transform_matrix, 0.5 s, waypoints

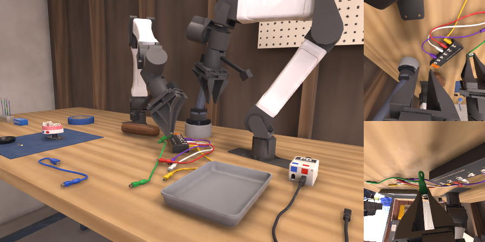R 238 101 62, -6 64 -76, -94 -29 -17, 14. L 99 143 151, -9 -35 -93, 96 -27 1, 23. Camera 702 633 226, -69 -71 -18, -72 69 2
right matrix: 0.331 -0.942 -0.058 0.238 -0.709 -0.289 0.643 0.101 -0.622 -0.172 -0.764 0.062; gripper: 0.014
left matrix: 0.252 0.964 -0.089 0.099 0.899 -0.267 -0.348 0.143 -0.359 0.008 -0.933 0.151; gripper: 0.023

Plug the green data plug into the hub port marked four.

right matrix: 0.723 -0.672 -0.163 0.200 -0.274 -0.495 0.824 0.089 -0.635 -0.551 -0.542 0.069; gripper: 0.004
left matrix: 0.250 0.964 -0.088 0.099 0.899 -0.265 -0.350 0.143 -0.360 0.009 -0.933 0.151
